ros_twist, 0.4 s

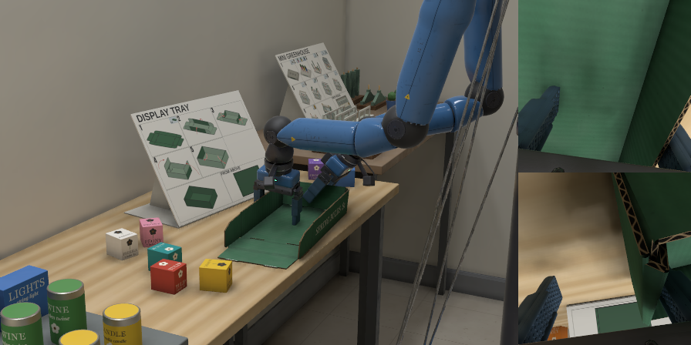R 426 -91 36, 60 -6 -80, 15 99 5, 94. L 485 68 21, 7 -18 -98, 99 -13 9, 89. Base. Camera -61 1821 653, 31 -91 -27, -95 -32 0

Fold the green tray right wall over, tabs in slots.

right_twist: {linear: {x: 0.006, y: 0.017, z: -0.052}, angular: {x: -0.05, y: -0.04, z: 0.06}}
right_gripper: {position: 0.094}
left_twist: {linear: {x: 0.000, y: 0.000, z: 0.000}, angular: {x: 0.00, y: 0.00, z: 0.00}}
left_gripper: {position: 0.090}
cmd_vel: {linear: {x: 0.000, y: -0.001}, angular: {z: -0.002}}
